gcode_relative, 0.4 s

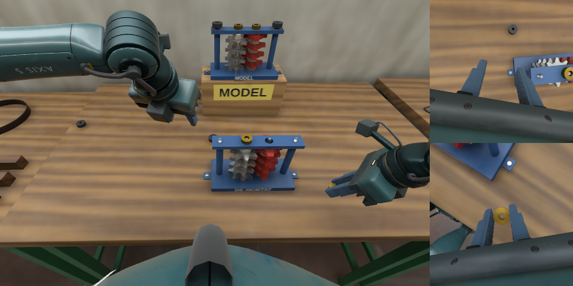R 354 -276 82, 30 30 -91, 70 -71 0, 25. L 466 65 195, 44 -14 -89, -30 -96 1, 46. Base. Camera 110 -1 480, 70 -1 -72, -2 -100 0

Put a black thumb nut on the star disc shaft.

T1 G91 G1 X14.6 Y40.2 Z41.9 A0.0 B-0.5 C-4.3 S0.0
T2 G91 G1 X49.0 Y101.4 Z-9.4 A-0.9 B-2.0 C15.2 S45.7
